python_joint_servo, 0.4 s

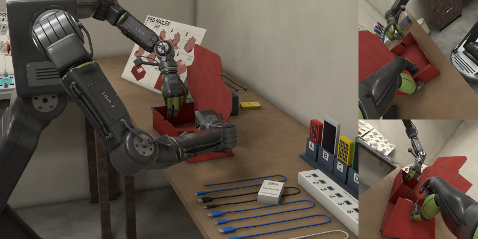R joints 26 31 -38 81 119 -59 -88, 444 -49 858, 5 66 -75, 6 74 67, 20, tips 17 21 107, 17 69 108, 7 43 73, -9 40 65, -21 39 59. L joints 83 53 -114 97 -60 39 114, 421 188 844, -1 1 -100, -4 100 1, 3, tips 15 -37 123, 23 -55 123, 6 -55 122, -10 -43 56, -22 -42 51. Torso joints 457. Base. Camera -50 -1481 1471, 27 90 -35, 96 -29 -1
right.servo_j([0.451, 0.546, -0.667, 1.405, 2.079, -1.038, -1.535])
right.gripper.move(0.020)
right.move_thumb(0.017, 0.021, 0.107)
right.move_index(0.017, 0.069, 0.108)
right.move_middle(0.007, 0.043, 0.073)
right.move_ring(-0.009, 0.040, 0.065)
right.move_little(-0.021, 0.039, 0.059)
left.servo_j([1.452, 0.929, -1.988, 1.690, -1.047, 0.685, 1.985])
left.gripper.move(0.003)
left.move_thumb(0.015, -0.037, 0.123)
left.move_index(0.023, -0.055, 0.123)
left.move_middle(0.006, -0.055, 0.122)
left.move_ring(-0.010, -0.043, 0.056)
left.move_little(-0.022, -0.042, 0.051)
torso.move(0.457)
base.move(0.000, 0.000, 0.000)

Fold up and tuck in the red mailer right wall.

right.servo_j([0.483, 0.613, -0.678, 1.466, 2.068, -1.036, -1.461])
right.gripper.move(0.030)
right.move_thumb(0.017, 0.013, 0.108)
right.move_index(0.016, 0.074, 0.108)
right.move_middle(0.007, 0.043, 0.074)
right.move_ring(-0.010, 0.040, 0.066)
left.servo_j([1.441, 0.923, -1.986, 1.681, -1.043, 0.679, 1.975])
left.gripper.move(0.000)
left.move_thumb(0.020, -0.072, 0.104)
left.move_index(0.020, -0.043, 0.117)
left.move_middle(0.005, -0.040, 0.113)
left.move_little(-0.022, -0.041, 0.052)
